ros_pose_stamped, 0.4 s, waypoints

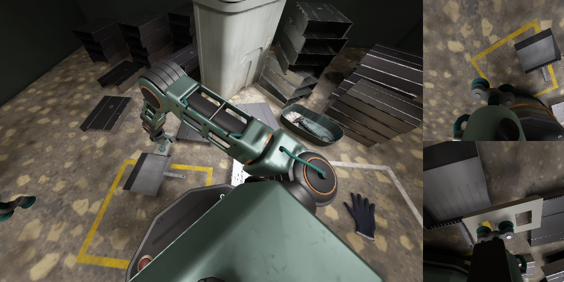R 594 -103 134, 1 -1 -100, 66 -75 1, 0. L 481 320 395, 0 0 -100, 0 -100 0, 40. Camera 105 -45 812, 43 -35 -83, -63 -78 0
right_pose: {position: {x: 0.5944, y: -0.1029, z: 0.1343}, orientation: {x: 0.935, y: 0.354, z: 0.004, w: 0.004}}
right_gripper: {position: 0.0000}
left_pose: {position: {x: 0.4806, y: 0.3200, z: 0.3952}, orientation: {x: -1.000, y: 0.000, z: 0.000, w: 0.000}}
left_gripper: {position: 0.0400}

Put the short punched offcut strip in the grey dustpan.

right_pose: {position: {x: 0.5629, y: 0.0171, z: 0.1195}, orientation: {x: 0.938, y: 0.345, z: 0.006, w: 0.003}}
left_pose: {position: {x: 0.4806, y: 0.3199, z: 0.3954}, orientation: {x: -1.000, y: 0.000, z: 0.000, w: 0.000}}
